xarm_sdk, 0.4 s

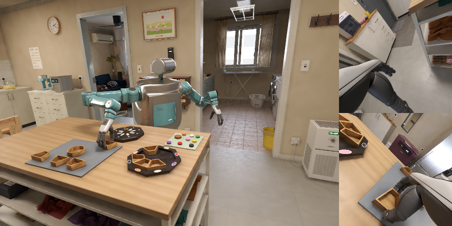R 434 -509 889, -1 0 -100, 64 -77 0, 60, tips 15 9 124, 21 84 125, 4 84 126. L 332 387 815, -19 0 -98, -98 0 19, 96, tips 15 12 123, 21 -106 124, 4 -106 125. Base. Camera 1467 -647 1337, -85 45 -28, 48 88 -4
right.set_servo_cartesian([434.3, -509.1, 889.1, -179.8, 0.4, 40.1])
right.set_gripper_position(527)
right.move_thumb(15.5, 9.2, 124.4)
right.move_index(21.4, 83.6, 125.5)
right.move_middle(3.9, 83.9, 125.5)
left.set_servo_cartesian([332.5, 387.0, 815.2, 169.0, -0.1, -90.0])
left.set_gripper_position(850)
left.move_thumb(15.2, 12.0, 123.1)
left.move_index(21.2, -105.6, 124.2)
left.move_middle(4.1, -106.2, 125.3)
base.move(0.0, 0.0, 0.0)

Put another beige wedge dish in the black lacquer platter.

right.set_servo_cartesian([434.5, -509.2, 885.6, -179.9, 0.4, 40.1])
right.set_gripper_position(353)
right.move_thumb(16.2, 25.3, 123.4)
right.move_index(20.8, 71.6, 124.2)
right.move_middle(3.8, 75.3, 124.4)
base.move(0.1, 0.0, 0.0)
